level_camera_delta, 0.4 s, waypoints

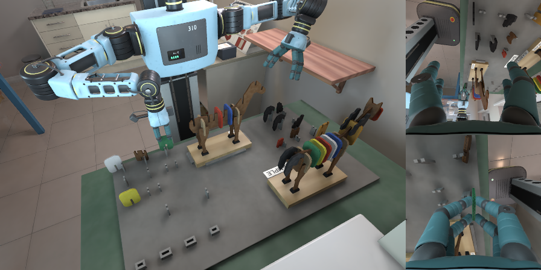R -182 525 564, 0 100 0, -29 0 96, 0, tips 19 -6 130, 19 8 130, -19 8 130, -19 -7 130. L 275 383 756, -36 91 -22, 53 0 -85, 112, tips 19 66 131, 19 -66 131, -19 -66 131, -19 66 131. Base. Camera 1419, -5 68 73, 100 7 0

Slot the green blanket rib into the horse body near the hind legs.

R530371498500528500501t500528480i500458463m500460464r500540464 L500500500 B500500500
